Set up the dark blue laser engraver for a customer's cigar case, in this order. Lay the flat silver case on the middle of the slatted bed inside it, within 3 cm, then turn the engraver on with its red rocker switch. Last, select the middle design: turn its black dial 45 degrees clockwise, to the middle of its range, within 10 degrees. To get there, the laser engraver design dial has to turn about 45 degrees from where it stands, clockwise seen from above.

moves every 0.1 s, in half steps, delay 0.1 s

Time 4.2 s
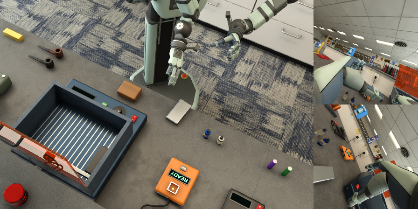C558 R533765440470586458505457410081t513489603i520589604m505590605r491534555e524678500 L577738457417504445450537578081t513510603i518411604m503411605r489410602e656723529

R539516500511470513500
R539518497511470513500
R535522495512468516500
R530526492510468515500
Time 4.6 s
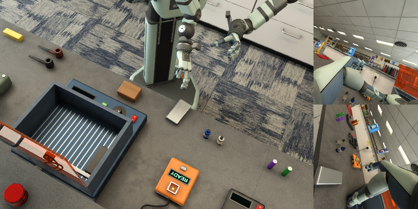C558 R543769440470586458530467411081t513489603i520589604m505590605r491534555e522679497 L577738458417504445450537578081t513510603i518411604m503411605r489410602e656723529

R526530492510468515500
R522534490510468515500
R516536488510468515500
R508538486511470513500
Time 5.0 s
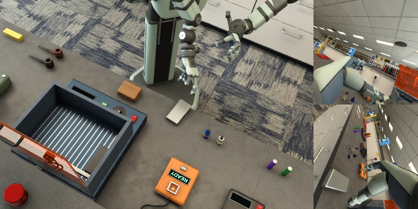C558 R549776437470585457554479419081t513489603i520589604m505590605r491534555e519682491 L577738457417504445450537578081t513510603i518411604m503411605r489410602e656723529

R502540485513470514500e474516466
R497540485512468516500
R495538485510468515500
R494532487507474511500
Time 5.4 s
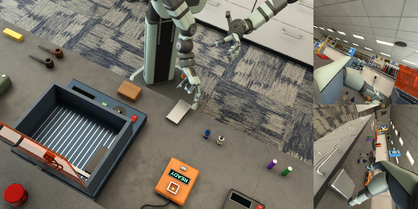C558 R550785434470586458574492433081t513489603i520589604m505590605r491534555e513685484 L577738457417504445450537578081t513510603i518411604m503411605r489410602e656723529

R492524490507480508500
R493514496503488506500
R496504500501494503500
hold
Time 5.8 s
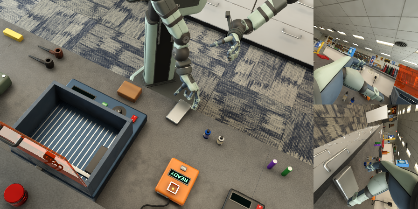C558 R549790432471585457582500443081t513489603i520589604m505590605r491534555e510687481 L577738457417504445450537578081t513510603i518411604m503411605r489410602e656723529

hold
hold
hold
R496500502
R495500504
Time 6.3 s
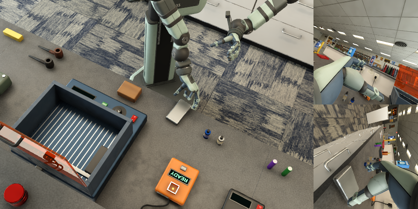C558 R549789432471586457582499443081t513489603i520589604m505590605r491534555e510687481 L577738457417504445450537578081t513510603i518411604m503411605r489410602e656723529

hold
hold
R497502501502500501500
R491518492
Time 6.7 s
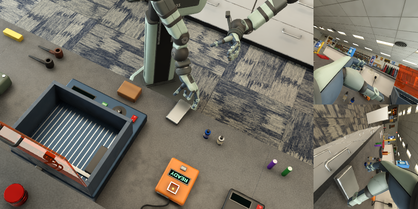C558 R548790432470586458582500443081t513489603i520589604m505590605r491534555e510687481 L577738458417504445450537578081t513510603i518411604m503411605r489410602e656723529

R482538483500502500500
R476550477500502500500
R475550476
R479540481
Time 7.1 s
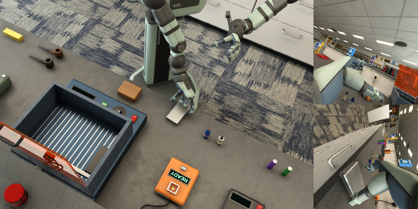C558 R544799427470586458582501442081t513489603i520589604m505590605r491534555e509694475 L577738457417504445450537578081t513510603i518411604m503411605r489410602e656723529

R486528487
R493514496
hold
hold
